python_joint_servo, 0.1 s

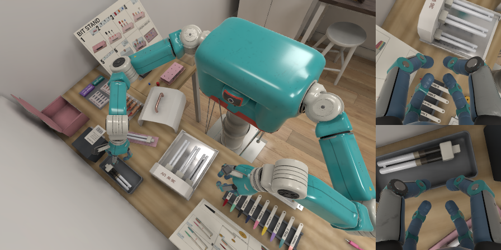R joints 72 48 -54 90 -121 89 20, 604 -237 84, 40 -8 -91, -78 -55 -29, 32, tips 0 -23 123, 23 0 123, 0 23 123, -24 0 123. L joints 60 60 -22 125 -88 85 -34, 426 164 219, 29 -54 -79, -34 -83 44, 22, tips 0 18 123, 18 0 123, 0 -18 123, -18 0 123. Torso joints 334. Base. Camera 545 188 828, -29 -35 -89, -65 75 -9
right.servo_j([1.265, 0.838, -0.951, 1.575, -2.112, 1.549, 0.341])
right.gripper.move(0.032)
right.move_thumb(0.000, -0.023, 0.123)
right.move_index(0.023, 0.000, 0.123)
right.move_middle(0.000, 0.023, 0.123)
right.move_ring(-0.024, 0.000, 0.123)
left.servo_j([1.047, 1.050, -0.384, 2.188, -1.544, 1.485, -0.585])
left.gripper.move(0.022)
left.move_thumb(0.000, 0.018, 0.123)
left.move_index(0.018, 0.000, 0.123)
left.move_middle(0.000, -0.018, 0.123)
left.move_ring(-0.018, 0.000, 0.123)
torso.move(0.334)
base.move(0.000, 0.000, 0.000)

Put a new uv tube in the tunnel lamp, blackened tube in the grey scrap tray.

right.servo_j([1.276, 0.838, -0.908, 1.573, -2.013, 1.732, 0.590])
right.move_middle(0.000, 0.024, 0.123)
right.move_ring(-0.023, 0.000, 0.123)
left.move_index(0.018, 0.000, 0.124)
left.move_middle(0.000, -0.018, 0.124)
